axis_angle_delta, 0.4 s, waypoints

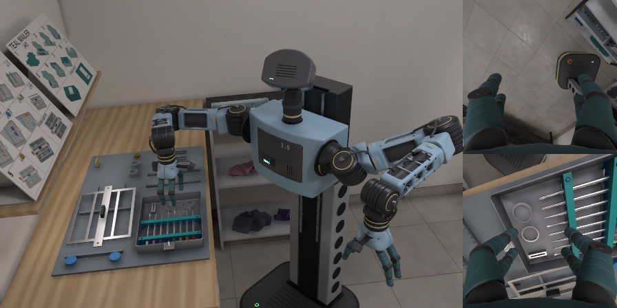R 405 -225 93, 0 0 -100, 80 60 0, 69, tips 19 -41 131, 19 45 132, -19 44 131, -19 -45 131. L 252 441 111, 0 0 -100, 0 -100 0, 112, tips 19 66 131, 19 -66 131, -19 -66 131, -19 66 131. Base. Camera 1056 860 980, -56 -65 -51, -73 68 -6

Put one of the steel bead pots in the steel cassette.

right position: -1.1 -7.1 -1.0; rotation: -0.02 -0.01 -1.00 13.6; gripper: 3.6; thumb: 0.0 1.6 0.0; index: 0.0 -1.8 0.0; middle: 0.0 -1.9 0.0; ring: 0.0 1.9 0.0
left position: 0.0 0.0 0.0; rotation: 0.90 -0.39 0.21 0.1
base: -0.1 0.0 0.0
